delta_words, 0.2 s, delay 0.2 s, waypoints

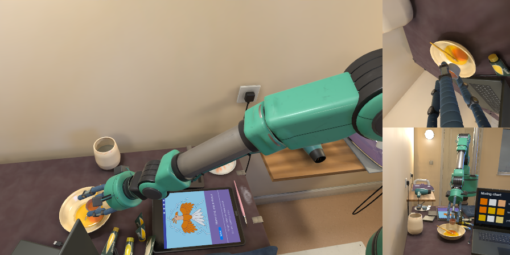R -276 780 414, -74 66 12, 65 75 -11, 53. Camera 880, 4 72 70, 100 -5 0

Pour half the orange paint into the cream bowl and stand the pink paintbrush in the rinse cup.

R right 1 up 2 tipaway 1 tipleft 4 close 7
